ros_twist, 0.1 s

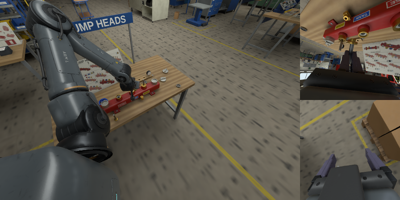R 349 -219 848, 48 0 -88, 0 -100 0, 94. L 227 668 1039, 25 69 -68, -94 35 0, 11. Base. Head 75 52. Camera 180 73 1593, 16 60 -78, 96 -26 0

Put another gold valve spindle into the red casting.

right_twist: {linear: {x: 0.000, y: 0.000, z: 0.000}, angular: {x: 0.00, y: 0.00, z: 0.00}}
right_gripper: {position: 0.094}
left_twist: {linear: {x: -0.033, y: 0.026, z: -0.001}, angular: {x: 0.22, y: -0.09, z: 0.21}}
left_gripper: {position: 0.000}
cmd_vel: {linear: {x: 0.000, y: 0.000}, angular: {z: 0.00}}
head: {pan: 0.00, tilt: 0.00}
